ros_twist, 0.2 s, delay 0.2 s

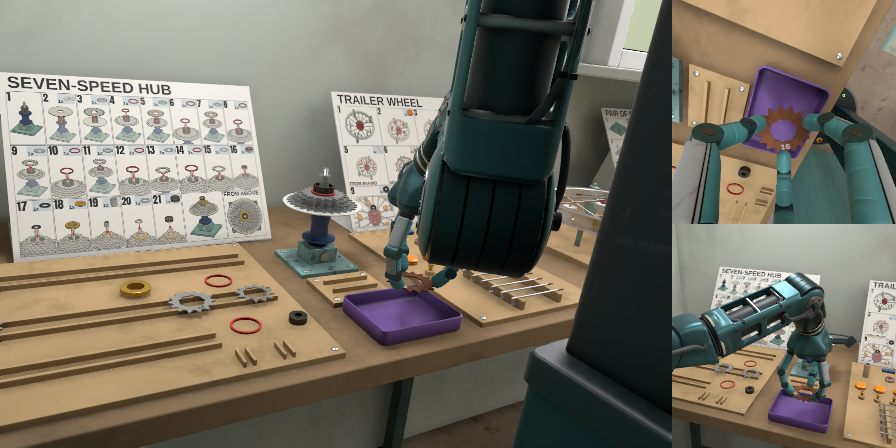R 337 -182 68, 0 0 -100, -98 21 0, 51, tips 0 -33 152, 30 17 152, -30 17 152. Base. Camera -198 317 367, 79 -53 -32, -52 -84 11

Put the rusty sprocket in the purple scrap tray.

twist: {linear: {x: 0.002, y: -0.002, z: -0.001}, angular: {x: 0.00, y: 0.00, z: 0.00}}
gripper: {position: 0.036}
thumb: {thumb_x: 0.000, thumb_y: 0.000, thumb_z: 0.000}
index: {index_x: 0.000, index_y: 0.000, index_z: 0.000}
middle: {middle_x: 0.000, middle_y: 0.000, middle_z: 0.000}
cmd_vel: {linear: {x: 0.000, y: 0.000}, angular: {z: 0.00}}
